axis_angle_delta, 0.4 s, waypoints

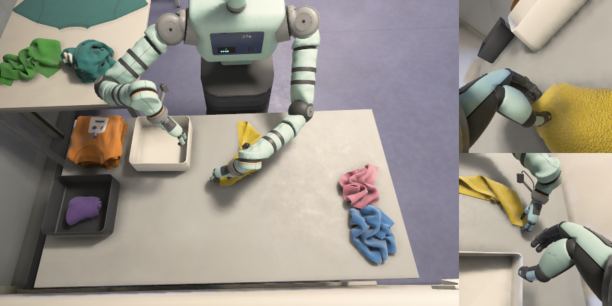R 460 -221 963, -13 -16 -98, 63 75 -21, 39, tips 12 14 104, 18 65 105, 3 66 105. L 545 -69 774, 0 0 -100, -9 100 0, 30, tips 12 -17 104, 18 -60 105, 4 -61 105. Base. Camera 919 -21 1797, -42 -2 -91, 2 100 -3

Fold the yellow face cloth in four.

right position: 0.1 -0.1 0.0; rotation: -0.32 0.12 -0.94 0.4; gripper: 4.0; thumb: 0.0 0.1 0.0; index: 0.0 0.0 0.0; middle: 0.0 0.0 0.0
left position: 0.0 0.0 -0.1; rotation: -0.94 0.32 0.10 0.2; gripper: 0.0; thumb: 0.2 -2.0 -0.5; index: -0.1 1.3 -0.3; middle: 0.0 0.9 -0.2
base: 0.1 -0.1 0.0
